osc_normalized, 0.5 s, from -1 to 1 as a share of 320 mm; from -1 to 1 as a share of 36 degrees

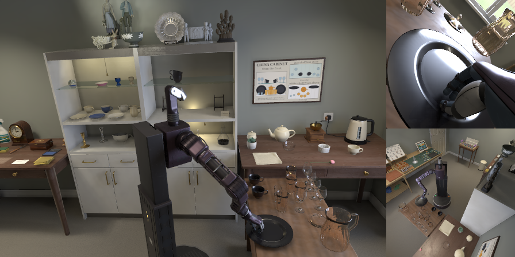R 353 -348 704, 5 -3 -100, 82 -57 6, 9, tips 13 30 104, 18 52 105, 3 52 105, -11 52 102, -23 54 92. Base. Camera -504 -1275 1790, 44 83 -35, 87 -49 -6

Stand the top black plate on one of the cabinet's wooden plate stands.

[0.016, -0.009, 0.096, -0.002, 0.002, 0.008, 0.14, 0.000, -0.007, -0.001, 0.000, 0.000, 0.000, 0.000, 0.000, 0.000, 0.000, 0.000, 0.000, 0.000, 0.000, 0.000, 0.000, 0.000, 0.000]
